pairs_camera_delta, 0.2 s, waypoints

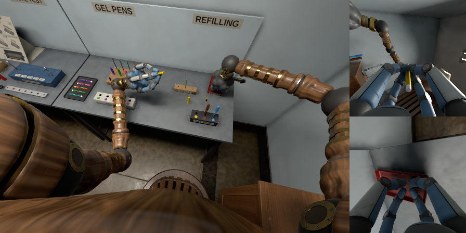R 297 -203 951, 11 17 98, -88 47 2, 18, tips 0 -19 179, 19 0 179, 0 19 179, -18 0 179. L -85 -196 656, 84 -6 -54, -20 -96 -21, 7, tips 0 13 179, 13 0 179, 0 -14 178, -13 0 179. Camera 772, 0 -48 -88

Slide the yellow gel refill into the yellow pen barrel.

R: position x=+0 y=-6 z=-13 grip=+1 thumb thumb_x=+0 thumb_y=+0 thumb_z=+0 index index_x=+1 index_y=+0 index_z=+0 middle middle_x=+0 middle_y=+1 middle_z=+0 ring ring_x=-1 ring_y=+0 ring_z=+0 | L: position x=+0 y=+0 z=+0 grip=-7 thumb thumb_x=-1 thumb_y=-5 thumb_z=-3 index index_x=-8 index_y=+0 index_z=-4 middle middle_x=+0 middle_y=+6 middle_z=-3 ring ring_x=+10 ring_y=+2 ring_z=-6
